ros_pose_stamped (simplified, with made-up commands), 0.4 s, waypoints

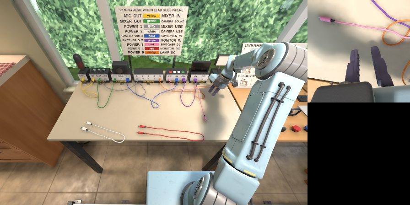R 575 -162 915, -11 28 -95, 94 35 0, 20. Base. Head 0 49. Camera 18 185 1470, 66 0 -75, 0 -100 0
pose: {position: {x: 0.5755, y: -0.1623, z: 0.9148}, orientation: {x: -0.564, y: -0.811, z: -0.088, w: 0.126}}
gripper: {position: 0.0203}
base: {forward: 0.0000, left: 0.0000, turn_left: 0.000}
head: {pan: 0.001, tilt: 0.852}

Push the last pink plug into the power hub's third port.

pose: {position: {x: 0.5379, y: -0.1489, z: 0.8908}, orientation: {x: -0.308, y: -0.943, z: -0.034, w: 0.119}}
base: {forward: 0.0001, left: 0.0001, turn_left: 0.000}
head: {pan: -0.001, tilt: 0.851}
